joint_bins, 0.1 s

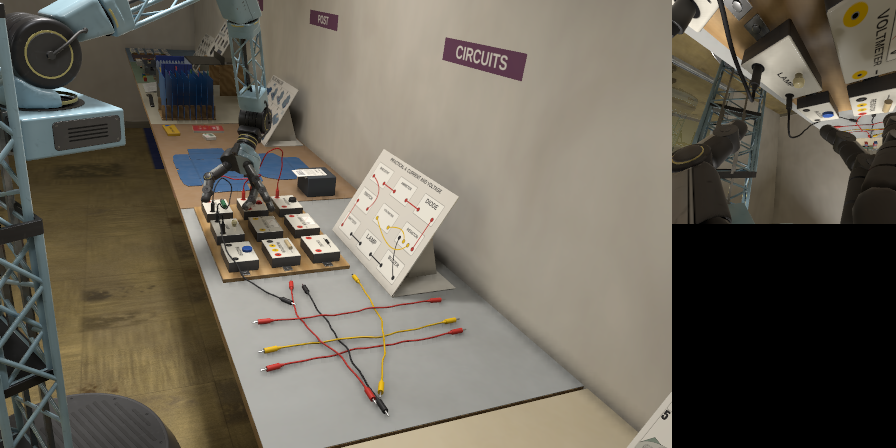R joints 2 62 9 100 -25 65 89, 522 -28 129, -65 -31 -70, 44 -90 -1, 100, tips 0 -62 176, 30 124 157, 0 60 178, -30 125 157. Torso joints 708. Base. Camera -431 -1201 712, 72 58 -39, 65 -75 8

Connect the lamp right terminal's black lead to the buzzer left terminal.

133 121 133 136 128 114 127 167 128 128 128 128 128 128 128 128 128 128 128 128 128 128 128 128
